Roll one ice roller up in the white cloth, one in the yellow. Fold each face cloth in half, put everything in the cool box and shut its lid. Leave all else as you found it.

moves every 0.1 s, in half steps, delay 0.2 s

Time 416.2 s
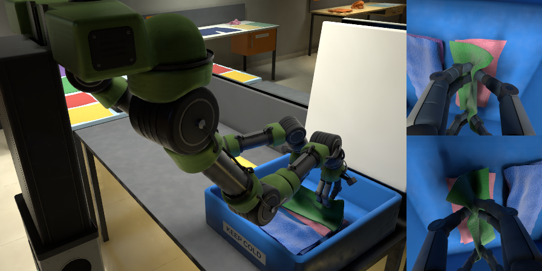C525 R604683508492599494419490442002t500489644i512507645m488510644e533633440 L584683535492599494581510558000t500508644i512489647m488492646e491627506

R479452485505500491500 L480450486507500492500
R489450491506500490500 L488450493508500491500
R502448501509500489500 L502448501509500489500
R511448509510500487500 L511448509510500487500
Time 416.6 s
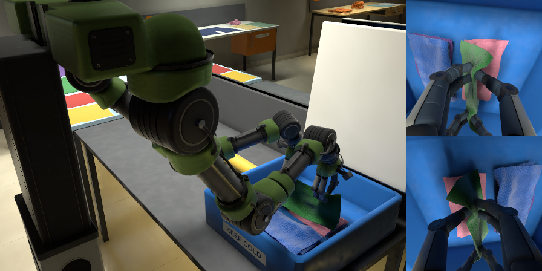C525 R600676505496600497419494442002t500489644i512507645m488510644e529637436 L580676533495600497581506558000t500508644i512489647m488492646e486632504

R520456514510500487500 L520454514511500485500
R525466517511500485500 L524464519511500485500
R529476522510500487500 L529476522510500487500
R533484524508500486500 L533484524510500487500
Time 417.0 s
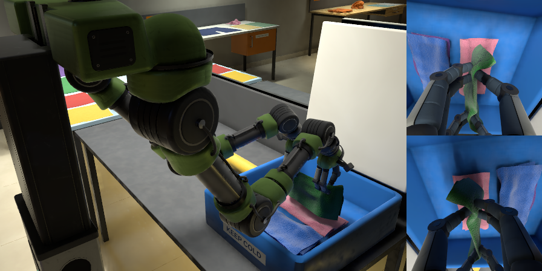C525 R602669507502600502419503442002t500489644i512507645m488510644e528637436 L583668534502600502581497558000t500508644i512490647m488492646e485633503

R538488527508500486500 L537490528510500487500
R540492530508500486500 L538492529508500486500
R538494529510500487500 L538496529507500488500
R536496526509500489500 L538496527507500488500
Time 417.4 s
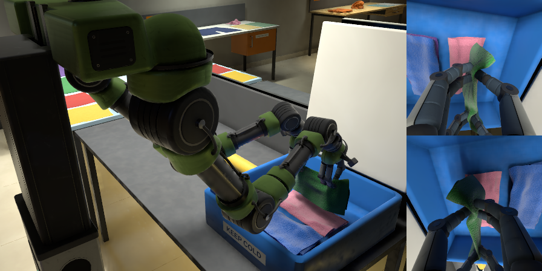C525 R608666511509599507419511442002t500489644i512507645m488510644e529636437 L588666538509599507581489558000t500508644i512490647m488492646e487632503

R533498524509500489500 L533498524509500489500
R531500523508500491500 L529500522508500491500
R527504521506500490500 L527502521508500491500
R527504518505500491500 L526504520505500491500
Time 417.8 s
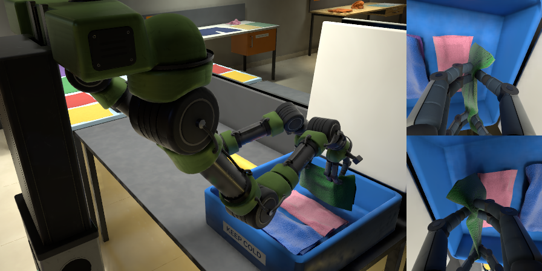C525 R614666515515598511420519443002t500489644i512507645m488510644e532634439 L595666543515598511580482557000t500508644i512490647m488492646e489629505

R523504516505500491500 L522506518505500491500
R520504514506500494500 L519504516504500493500
L510502511503500495500
R505500503502500497500 L504500505
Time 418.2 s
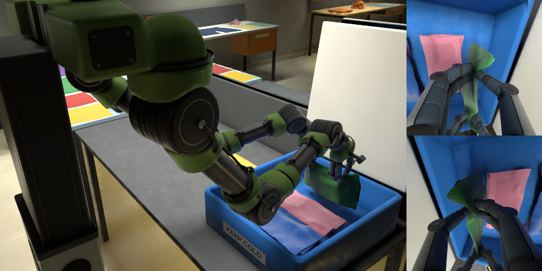C525 R619667518519597514421524443002t500489645i512507645m488509644e533632440 L599667546519597514579476556000t500508644i512490647m488492646e491627506

hold
hold
hold
hold
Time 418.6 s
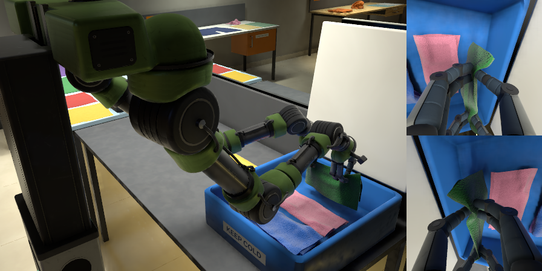C525 R620667519521597515422526444002t500489645i512507645m488509644e534632440 L601667547520597515579475556000t500508644i512490647m488492646e492627506

hold
hold
hold
hold
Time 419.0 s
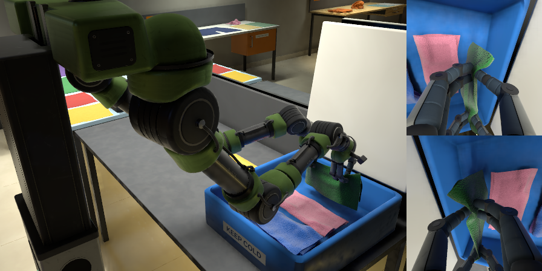C525 R620667519521597515422526444002t500489645i512507645m488509644e534632440 L601667547521597515579475556000t500508644i512490647m488492646e492627506

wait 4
R498500499
R497504498501500498500 L497504498501500498500
R495510497502500497500 L495510497502500497500
R493516496503500495500 L493518496503500495500
R491520495503500495500 L491520495504500493500
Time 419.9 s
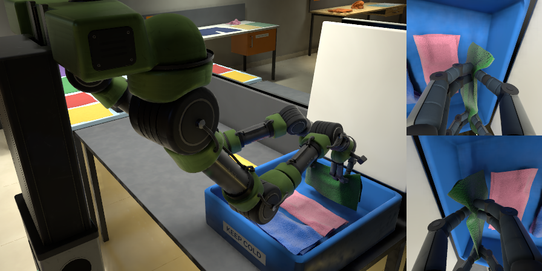C525 R620667519521597515422526444002t500489645i512507645m488509644e534632440 L601667547521597515579474556000t500508644i512490647m488492646e492627506

R491522495504502493500 L490522494504500493500
R490524494506502494500 L488526493504500493500
R488526493506500494500 L486526492506500494500
R486528492504500493500 L484528491507500492500
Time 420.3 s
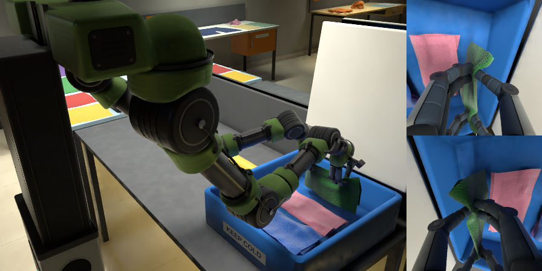C525 R619671519524596516422529444002t500489645i512507645m488509644e532634439 L600671546523596517578471556000t500508644i512490647m488492646e489629505

R485528489504500493500 L481526489507500492500
R482528487505500491500 L480526486505500491500
R479526485507500492500 L477526484504500493500
R477526484 L475528483504500493500
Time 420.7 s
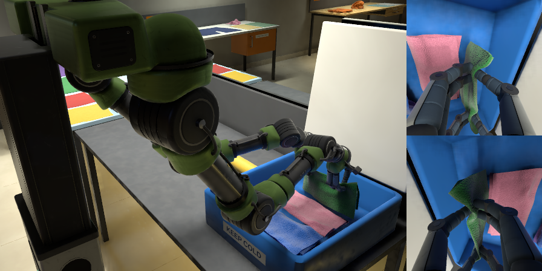C525 R618675518527594519423533445002t500489645i512507645m488509644e529637436 L598675545527594520577467555000t500508644i512490646m488492646e485633503

R477526484504500493500 L475526483504500493500
R477528484504500493500 L473528482
R475528483 L473526482503500495500
R476526481503500495500 L472528481505500496500
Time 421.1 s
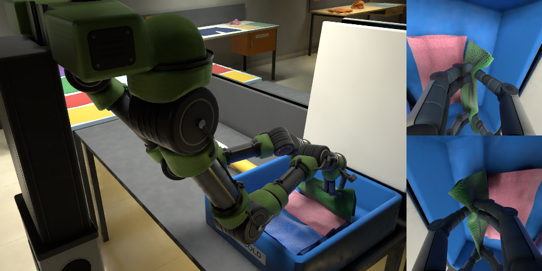C525 R615679516530593522424537446002t500489645i512506645m488509644e524640432 L595680543530593522576463554000t500508644i512490646m488492646e480637501

R476526481 L472526481
R475524483 L473526482
R477526484 L473526482
R479524485 L475524483
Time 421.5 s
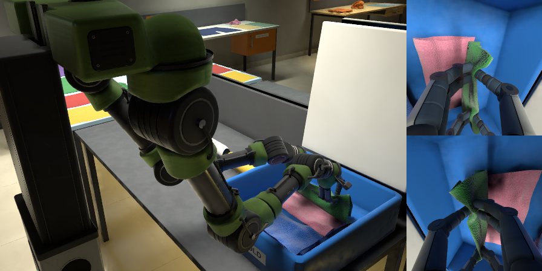C525 R611684513533592523425540447002t500489645i512506645m488509644e520643428 L591684540533591524575460553000t500508644i512490646m488492646e474640499

R480526486499500502500 L477524484497500501500
R480524486498500503500 L479524485496500502500
R482522487 L479522485
R482520487497500505500 L479522485497500505500
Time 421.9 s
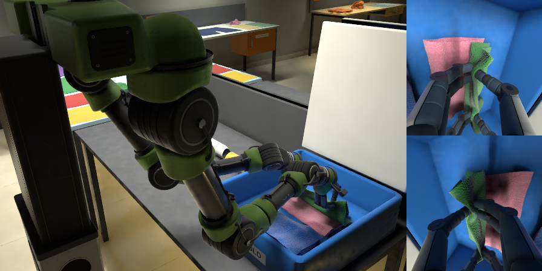C525 R608688511533592523426540447002t500489645i512506645m488509644e517645425 L587688537533591524575460553000t500508644i512490646m488492646e470643498

R482518487 L479518488497500505500
R484516488497500505500 L483516490497500505500
R485514489495500504500 L484514491497500505500
R488512493 L486512492
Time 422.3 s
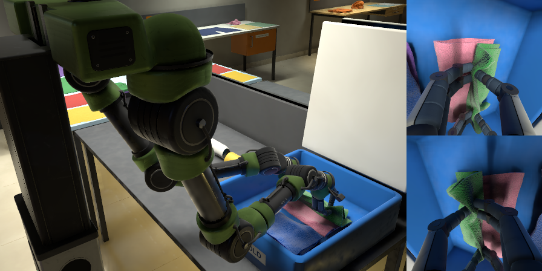C525 R605692509530593522425537446002t500489645i512506645m488509644e516646424 L584692535531593522575462554000t500508644i512490646m488492646e468644497

R491508495 L490508494498500503500
R493504496499500502500 L493504496
hold
hold
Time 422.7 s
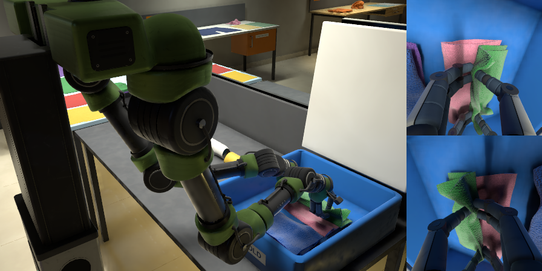C525 R603694508529594520424535445002t500489645i512506645m488509644e515646423 L582694534529594521576465554000t500508644i512490646m488492646e467644497

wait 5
L500500500
hold
hold
L498498499
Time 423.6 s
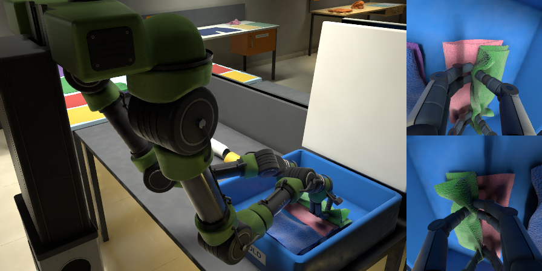C525 R603694507528594520424534445002t500489645i512506645m488509644e515646423 L582695533528594520576465554000t500508644i512490646m488492646e467644497

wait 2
R497500498502500497500 L497498498501500498500
R493498496503500495500 L495498497503498495500
R491498492505500491500 L493498496505498491500
R487496490508500491500 L491496495506500490500
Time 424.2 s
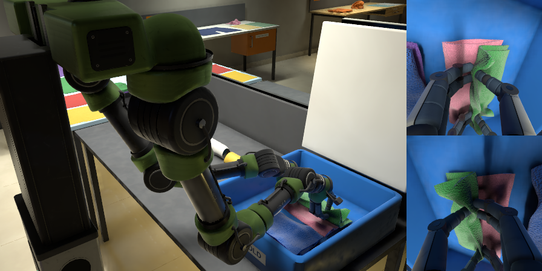C525 R603694507528594520424535445002t500489645i512506645m488509644e515646423 L582695533528594520576465554000t500508644i512490646m488492646e467644497

R487496490509502489500 L491496495507500488500
R485496489509502489500 L491494495507500488500
R485496489508500486500 L490496494509500489500
R484496488508500486500 L490496494510500487500
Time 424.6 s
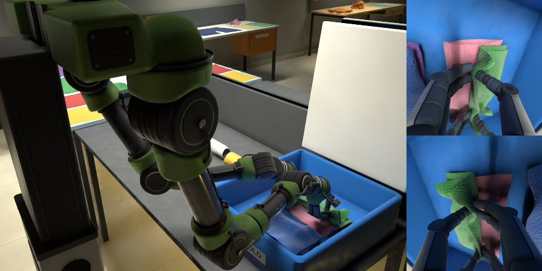C525 R602694506532592523425540447002t500489645i512506645m488509644e512648420 L581694533533592523574460554000t500508644i512490646m488492646e464645496

R484496488508500486500 L492494493510500487500
R484496491509500489500 L490496494509500489500
R486496492508500491500 L491494495508500491500
R488496493507500492500 L493496496505500491500
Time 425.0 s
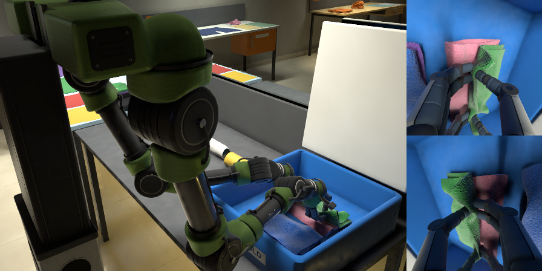C525 R600694505539588527428547449002t500489645i512506644m488509644e507650416 L580694532538588527571453552000t500508644i512490646m488492646e460647494

R491498495504500493500 L495496497504500493500
R495498497
hold
hold
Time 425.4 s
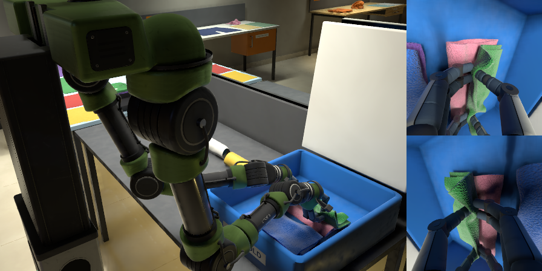C525 R598693504543585530430552451002t500489645i512506644m488509644e505651413 L579693532543585530569448550000t500508644i512490646m488492646e458648494

hold
R496498495497500505500t500520489i500488495m500488496 L495498497497500505500t500481489i500517492m500516492
R492498493494500510500t500507496i500500499m500499500 L490498494494500510500t500495496i500504497m500503497
R491496492490500517500t500492500i500513502m500511502 L488496493488500516500t500511500i500490500m500489500
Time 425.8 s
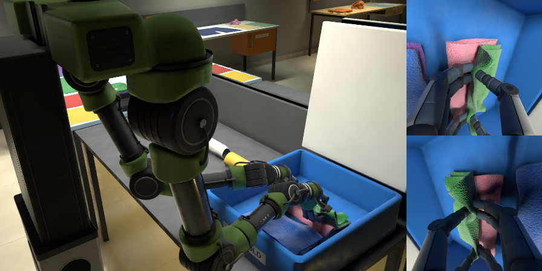C525 R598693504543585530431553451002t500489645i512506644m488509644e504651413 L579693531543585531569447550000t500508644i512490646m488492646e457648493

R492494493485500521500t500486501i500518502m500515503 L486498492485500521500t500517501i500485500m500484500
R491494495482500527500t500485501i500518502m500516502 L488498493480500526500t500519502i500484501m500482501
R490496494478498529500t500490501i500511501m500509501 L487498490478500529500t500512502i500490501m500489501
R486496492476498533500t500497500i500504500m500503500 L487496490477500531500t500504501i500497501m500496501
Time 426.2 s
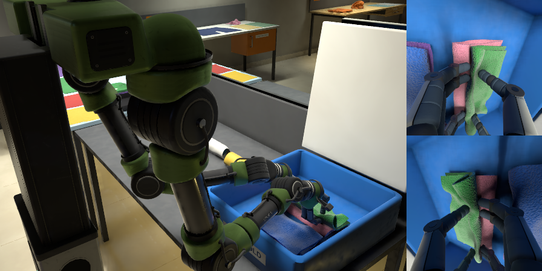C525 R597693502536590525426544448022t500480645i512519646m488519646e506650414 L577693530535590526573456553020t500519645i512481646m488482646e459648494

R484496491475498534500 L485494489475500534500
R484494491474500536500i500499500 L485494489474500536500t500499500i500501500m500501500
R484492491474500536500 L485492489474500536500
R486490492474500536500 L485492489474500536500
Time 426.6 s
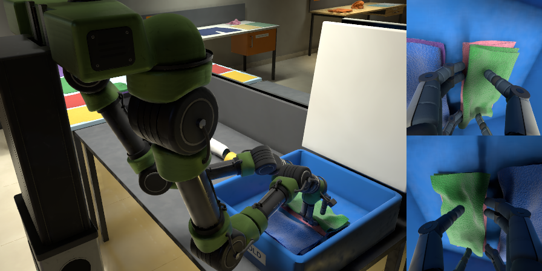C525 R594693501519597514421523443034t500474646i512525647m488525647e511648419 L575693529519597514579476557034t500526646i512475647m488475647e464646496

R486490492474500536500 L487490490474500536500
R489488491475500534500 L488490493475500534500
R491488492476500533500 L491488495476500533500
R492490493478500529500 L491490495478500529500
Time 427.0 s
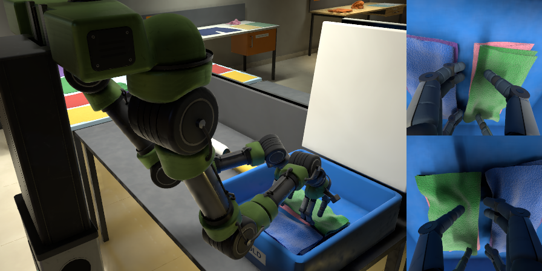C525 R592692499499600500419499442034t500474645i512525647m488525647e518645426 L573692527500600500581500559034t500526646i512476647m488475647e473641498

R493490496483500525500 L493488496483502525500
R493490496486500520500 L493490496486500520500
R495490497490500513500 L495490497490500513500
R497492498493500508500 L495494497493500508500
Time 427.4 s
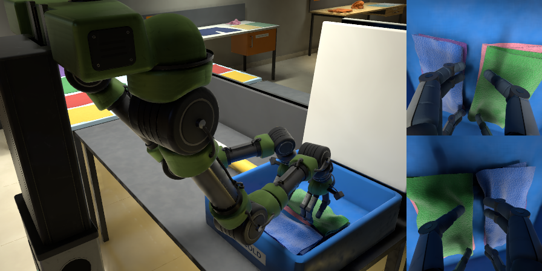C525 R591691498484598489420480443034t500474645i512525647m488525647e525640432 L571691526484598489580520557034t500526646i512476647m488475647e481636502

hold
hold
hold
R498490499t500496500i500504500m500504500 L499486502501500498500t500503500i500496500m500496500
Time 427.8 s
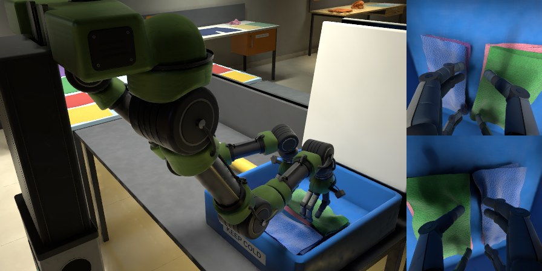C525 R590690498479597485421474444034t500474645i512525647m488525647e527638435 L571690525479597485579526556034t500526646i512476647m488475647e484634503

R498484499501500498500t500488500i500513500m500513500 L499474502502500497500t500512500i500487500m500488500
R498474499504500498500t500480500i500521500m500521500 L500462504505500496500t500520500i500480500m500480500
R497470501505500496500t500474500i500526500m500526500 L499456506506500494500t500525500i500474500m500474500
R499466502503500495500 L499452509506500494500t500519500
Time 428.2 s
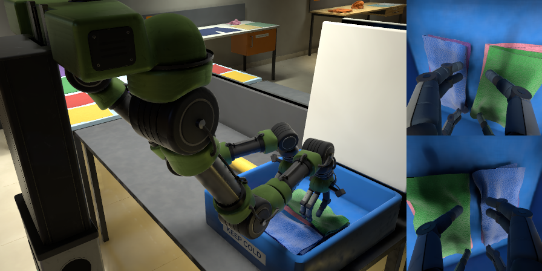C525 R590689498479597485421474444047t500467646i512531647m488531647e527638435 L571688526480597485579525557046t500532646i512469647m488469647e484634503

R501464503503500495500 L500450512504500493500
R505462503503500495500 L503450515504500493500t500505499i500495499
R507460504504500493500t500499500 L502450520505500491500
R507458504504500493500 L501448526507500492500
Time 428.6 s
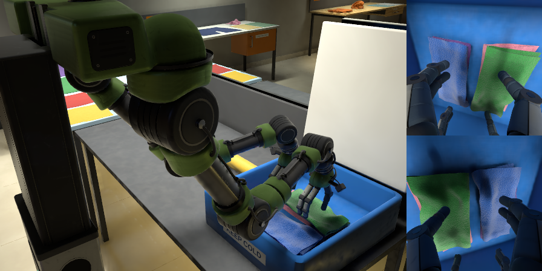C525 R591684498482597487421478443091t500445646i512553647m488553647e527639434 L571681527483598488579520557090t500554646i512447647m488447647e483634503

R506456506505500491500 L500448532507500492500
R508456507506500494500 L499450541507500492500
R512456507506500494500 L498452550505500491500
R517456507506500494500 L497456556505500491500
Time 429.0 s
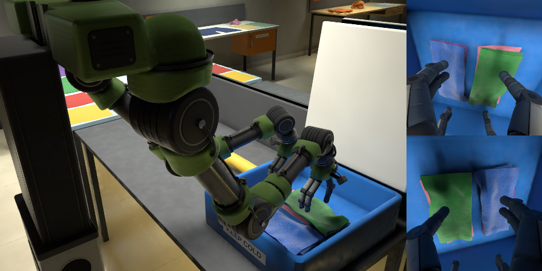C525 R592677499486598490420482443092t500445646i512554647m488554647e527638434 L572673532488599492580515558092t500555645i512446647m488446647e483634504

R521456508505500491500 L497460561504500493500
R524458507505500491500 L495466560506500494500
R525462505505500491500 L495472560506500494500
R525464505505500491500 L492478558506500494500
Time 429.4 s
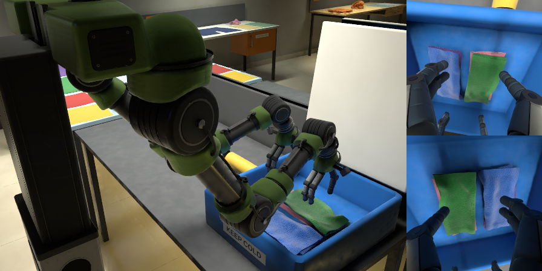C525 R595670501489599493419487442092t500445646i512554647m488554647e528637435 L572666541492600494581510558092t500556645i512446647m488446647e483634507

R525468505507500492500 L493482556506500494500
R526474506507500492500 L491486555504500493500
R527478505507500492500 L490488552504500493500
R529482503504500493500 L489490551504500493500
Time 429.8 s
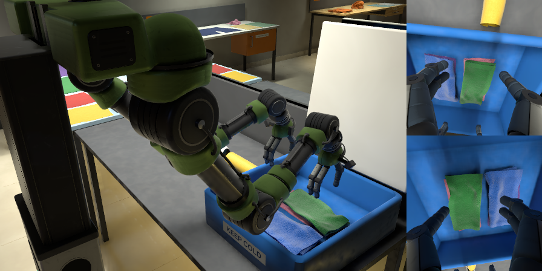C525 R599665502494600496419492442092t500445646i512554647m488554647e530636436 L571663550495600497581506558092t500556645i512446647m488446647e483633510

R527486502504500493500 L489492547
R524488502504502493500 L489494542505500496500
R521490503504502493500 L490496536
L493496524
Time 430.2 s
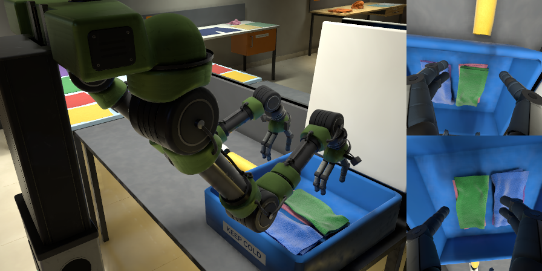C525 R604662503497600498419497442092t500445646i512554647m488554647e532635437 L570662559498600499581502558092t500556645i512446647m488446647e482633514

L495498513501500498500
R501498498
hold
hold
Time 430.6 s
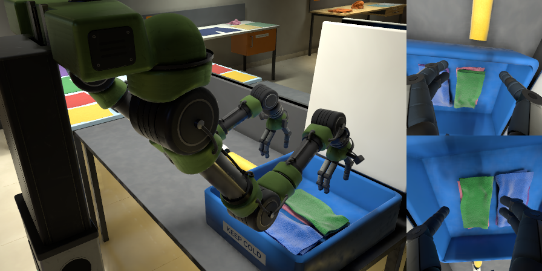C525 R607662503500600500418500443092t500445646i512554647m488554647e533634437 L569661563499600500581500558092t500556645i512446647m488446647e481632515

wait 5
B500502500
B500508500
R498498499 B500517500
B501526501
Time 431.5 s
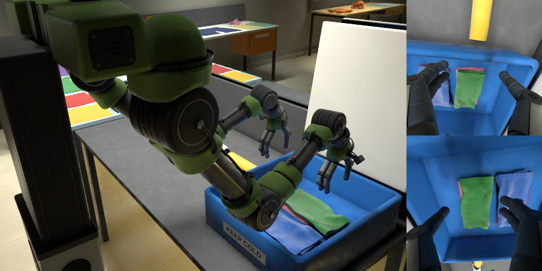C525 R607662503500600500418500443092t500445646i512554647m488554647e533634437 L569661563500600500581500558092t500556645i512446647m488446647e481633515

B501535501
B501543502
B501550502
B502556502
